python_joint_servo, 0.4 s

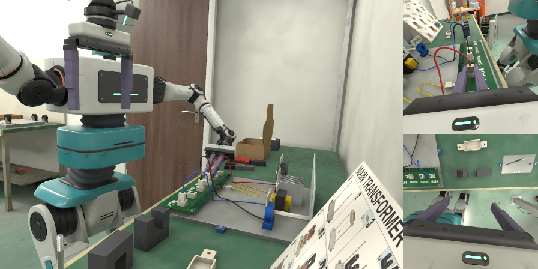R joints 148 52 -110 120 -47 97 -116, 304 -215 330, 0 0 -100, 0 -100 0, 128. L joints 79 96 -119 105 -19 56 -121, 305 289 55, 16 -88 -44, -98 -17 0, 20. Torso joints 356. Base. Camera 830 -628 364, -52 84 -15, 85 53 4
right.servo_j([2.585, 0.915, -1.921, 2.102, -0.823, 1.697, -2.017])
right.gripper.move(0.128)
left.servo_j([1.373, 1.667, -2.076, 1.837, -0.338, 0.982, -2.113])
left.gripper.move(0.020)
torso.move(0.356)
base.move(0.000, 0.000, 0.000)

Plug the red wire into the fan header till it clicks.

right.servo_j([2.583, 0.911, -1.922, 2.096, -0.824, 1.698, -2.019])
left.servo_j([1.358, 1.646, -2.092, 1.823, -0.336, 0.955, -2.140])
left.gripper.move(0.000)
